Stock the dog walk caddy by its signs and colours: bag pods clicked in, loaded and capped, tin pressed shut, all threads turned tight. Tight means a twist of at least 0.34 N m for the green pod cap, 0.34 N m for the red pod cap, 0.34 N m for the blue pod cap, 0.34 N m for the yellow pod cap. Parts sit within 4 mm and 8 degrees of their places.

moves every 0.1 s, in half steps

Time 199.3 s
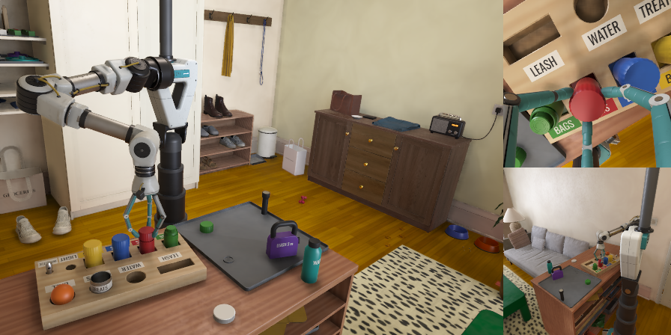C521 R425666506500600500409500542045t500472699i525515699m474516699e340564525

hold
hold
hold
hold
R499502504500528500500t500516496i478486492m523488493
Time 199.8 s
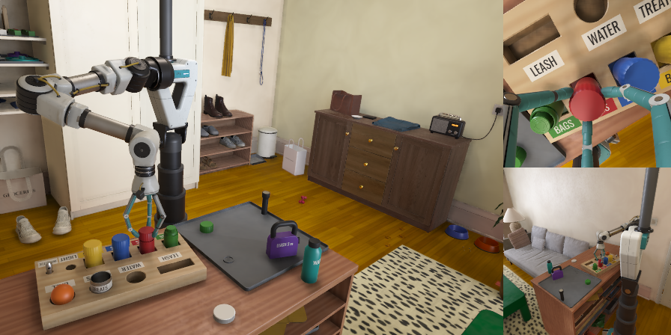C521 R425666506500600500409500542045t500472699i525514699m474516699e340564525

R499504504500558500500
R499506504500596500500
R500504502500622500500
R499504504500640500500
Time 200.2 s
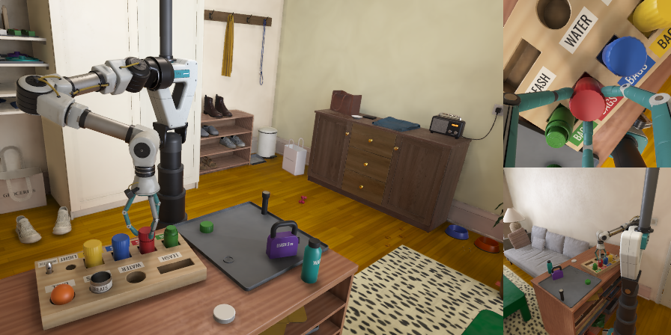C521 R425666506500600500442500581045t500472699i526514699m475516699e340564525

R499504504500646500500i476487492m522486493
R497504503500650500500
R499504506500650500500
R499504506500650500500
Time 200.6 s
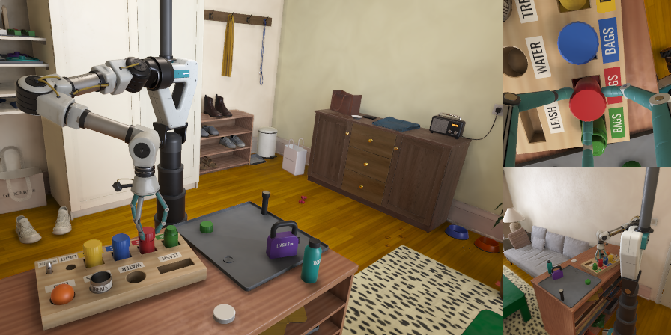C521 R424666506500600500510500599045t500472699i526514699m475516699e339564526

R499504506500650500500
R499504506500650500500
R501504506500652498500
R501504506500652498500
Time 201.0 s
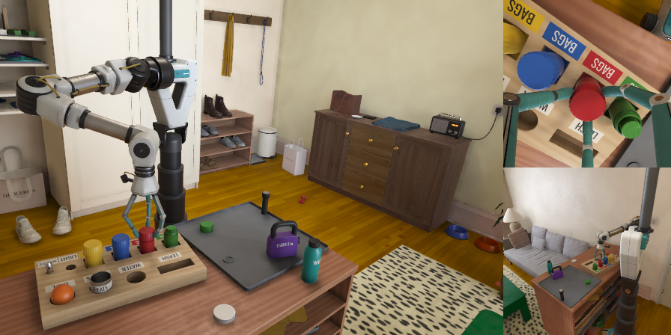C521 R424666507500600500580500560045t500472699i526514699m474516699e339564526

R501504506502652500500
R503504507502650500500i476488492m521486493
R503504505502650500500
R503504505500650500500
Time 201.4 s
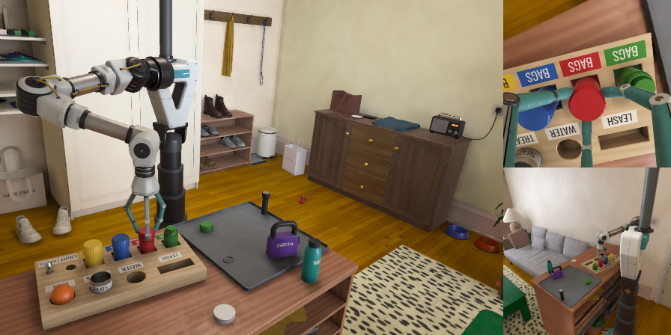C521 R424666507500600500596500471045t500471699i525514699m474515699e339565526

R503504505500650500500
R503504505500650500500e500494498
R503504505500650500500
R501504502500652500500
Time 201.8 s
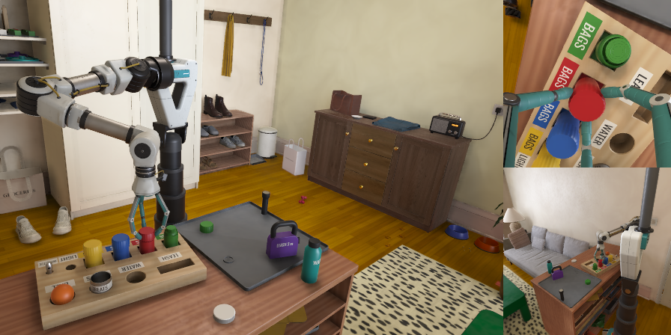C521 R425666507500600500552500415045t500471699i524514698m473514699e340565525

R501504502500652500500
R501504502500652500500i478488493m523488493
R501504502500650500500
R501504502500650500500
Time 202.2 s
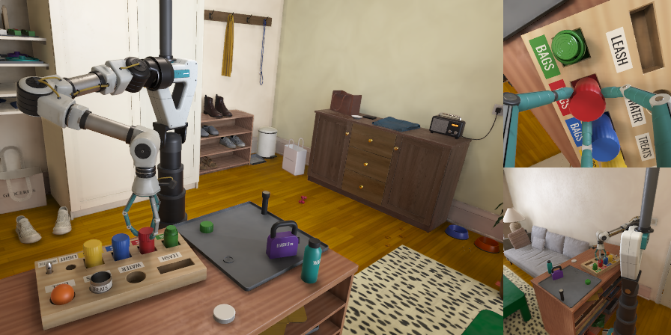C521 R425667507500600500462500407045t500472699i524514699m473515699e340565525

R501504502500648500500
R501504502500632500500
R500504502500610500500
R500502502500572500500i478486493
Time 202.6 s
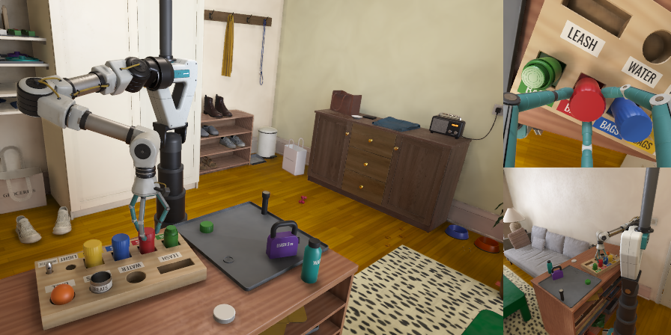C521 R425667507500600500411500454045t500472699i524515699m473515699e340565525

R501502502500540500500
hold
hold
hold
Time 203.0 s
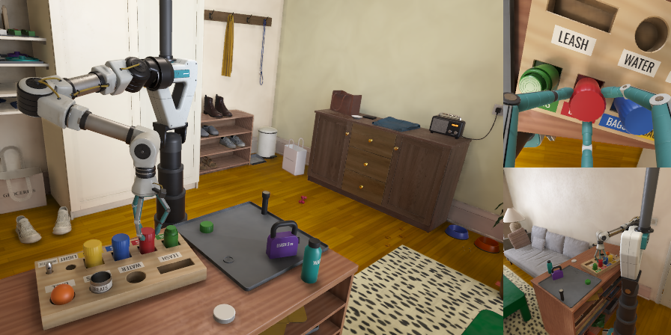C521 R425667507500600500407500464045t500472699i525514699m473515699e340565525

hold
R501500504t500508498i489493497m512493497
R501498504t500501500i500500501m500500501
R501496504t500499500i501500500m499500500
R499496504500494500500t500498500i501500500m499500500
R499494504500470500500t500498500i501500499m499500499
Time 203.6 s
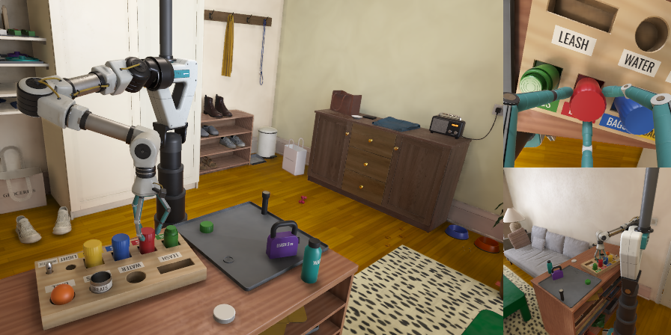C521 R425666507500600500407500464050t500470699i527516699m471517699e340565525

R499490506500440498500t500497500i502501500m498501500
R499488506500402498500i502501500
R499490506500374498500
R499492504498356500500t500498500i501501500
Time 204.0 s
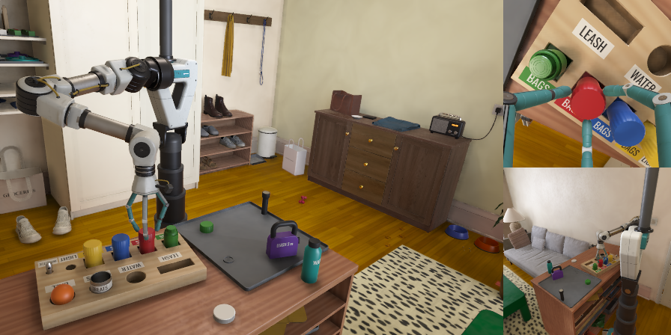C521 R425665507500600501432501427054t500467699i529517699m470517699e339564526

R499496504498348500500i501501500
R499496504498344500500i502501500
R499498504500344500500
R500498502500344500500t500499500
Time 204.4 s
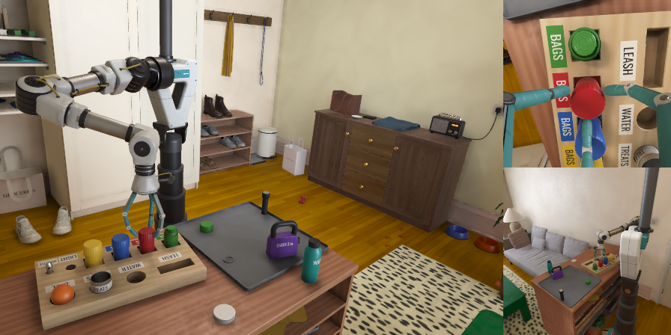C521 R425665507500600500510500401057t500466699i530518699m470517699e339564526

R500498502500344500500
R500496502500344500500
R500496502500344500500
R498496501500344500500
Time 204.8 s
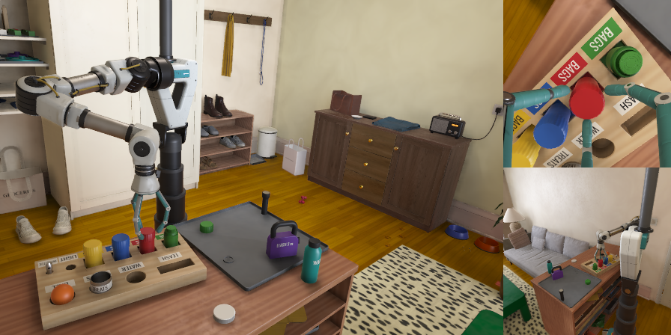C521 R425665507500600500576500435057t500465699i531518699m470517699e339564526

R500498502500344500500t500500501
R500498502500344500500
R500498502500344500500
R500498502498342500500e500492498
